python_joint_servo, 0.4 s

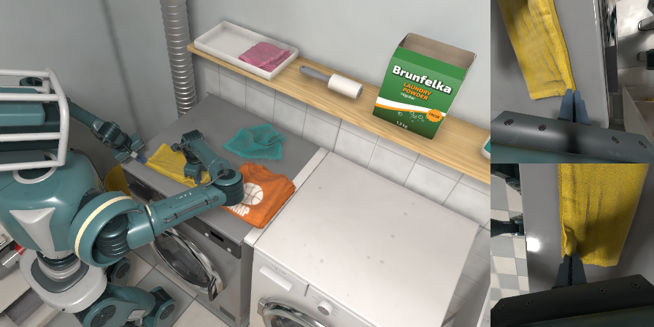R joints 87 25 -105 92 -94 74 -44, 467 -83 889, 0 0 -100, 93 37 0, 4. L joints 82 52 -108 126 -131 63 -27, 410 157 885, 37 -14 -92, -84 36 -40, 2. Torso joints 426. Base. Camera -145 -765 1998, 53 40 -75, 61 -79 1
right.servo_j([1.515, 0.435, -1.824, 1.603, -1.636, 1.298, -0.771])
right.gripper.move(0.004)
left.servo_j([1.427, 0.906, -1.880, 2.202, -2.292, 1.094, -0.471])
left.gripper.move(0.002)
torso.move(0.426)
base.move(0.000, 0.000, 0.000)

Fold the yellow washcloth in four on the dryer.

right.servo_j([1.491, 0.426, -1.835, 1.584, -1.653, 1.278, -0.789])
left.servo_j([1.402, 0.907, -1.892, 2.203, -2.337, 1.081, -0.465])
left.gripper.move(0.003)
